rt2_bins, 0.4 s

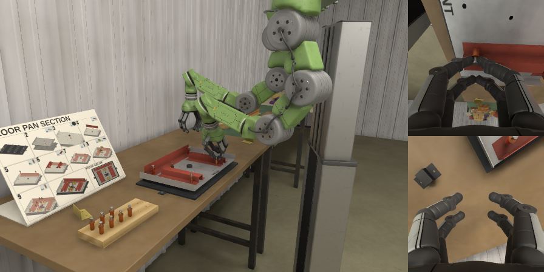R 464 -335 970, 0 0 -100, 78 62 0, 42, tips 19 -29 147, 18 29 146, -18 29 147, -18 -29 147. L 309 -110 924, -16 -39 -91, 94 -35 -2, 3, tips 19 8 147, 18 -11 147, -18 -6 146, -18 6 145. Base. Camera 212 1151 1352, 12 -96 -27, -99 -13 2

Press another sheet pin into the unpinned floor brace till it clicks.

0 128 128 128 128 128 128 171 128 128 128 128 128 128 128 128 128 128 128 128 127 129 120 128 128 128 255 128 124 127 128 133 125 128 133 125 128 123 125 128 128 128
